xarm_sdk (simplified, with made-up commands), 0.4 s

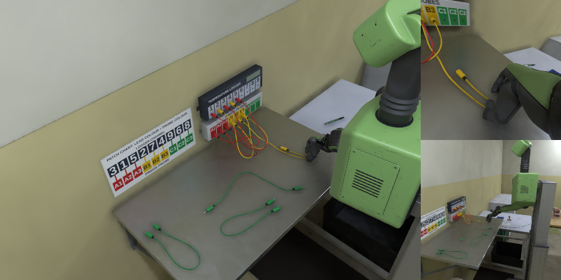R 387 -380 -3, 33 22 -92, 53 -85 -1, 10, tips 17 30 106, 17 65 108, 7 44 70, -10 41 66. Base. Camera -61 646 1030, 53 -55 -65, -77 -64 -8
arm.set_servo_cartesian([387.3, -380.2, -2.9, -179.2, -23.3, 32.0])
arm.set_gripper_position(85)
arm.move_thumb(17.4, 29.8, 106.1)
arm.move_index(17.5, 64.8, 107.8)
arm.move_middle(6.5, 44.0, 70.5)
arm.move_ring(-9.9, 40.6, 65.5)
base.move(0.0, 0.0, 0.0)

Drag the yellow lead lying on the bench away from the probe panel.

arm.set_servo_cartesian([387.4, -380.4, 6.0, -179.7, -23.6, 31.7])
arm.set_gripper_position(334)
arm.move_thumb(14.7, 6.6, 110.1)
arm.move_index(15.5, 81.8, 112.8)
arm.move_middle(6.5, 43.8, 73.9)
arm.move_ring(-10.0, 40.9, 65.3)
